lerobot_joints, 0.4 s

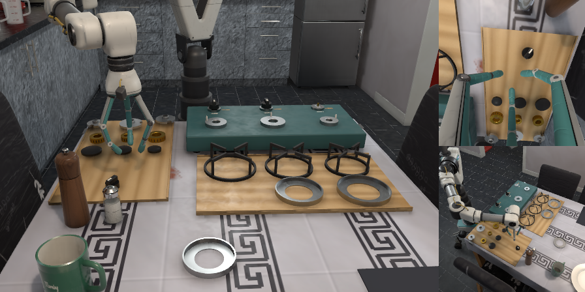R joints 82 68 -84 66 -92 85 -38, 564 -532 91, -1 1 -100, -82 -57 0, 46, tips 0 -30 199, 25 15 199, -25 15 199. Torso joints 320. Base. Camera 1468 -867 549, -75 50 -44, 56 83 1
{"j1.pos": 82.5, "j2.pos": 68.0, "j3.pos": -84.0, "j4.pos": 65.5, "j5.pos": -91.8, "j6.pos": 84.8, "j7.pos": -37.6, "grip.pos": 26, "thumb_x.pos": 0.0, "thumb_y.pos": -29.9, "thumb_z.pos": 199.3, "index_x.pos": 25.3, "index_y.pos": 15.0, "index_z.pos": 199.3, "middle_x.pos": -25.4, "middle_y.pos": 14.7, "middle_z.pos": 199.2, "t1.pos": 320.2, "forward.pos": 0.0, "left.pos": 0.0, "turn_left.pos": 0.0}

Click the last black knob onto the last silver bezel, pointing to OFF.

{"j1.pos": 79.6, "j2.pos": 61.6, "j3.pos": -83.5, "j4.pos": 46.0, "j5.pos": -91.4, "j6.pos": 80.9, "j7.pos": -45.9, "grip.pos": 27, "thumb_x.pos": 0.0, "thumb_y.pos": -30.0, "thumb_z.pos": 199.3, "index_x.pos": 25.4, "index_y.pos": 15.1, "index_z.pos": 199.0, "middle_x.pos": -26.2, "middle_y.pos": 15.0, "middle_z.pos": 199.9, "t1.pos": 320.2, "forward.pos": 0.0, "left.pos": 0.0, "turn_left.pos": 0.0}
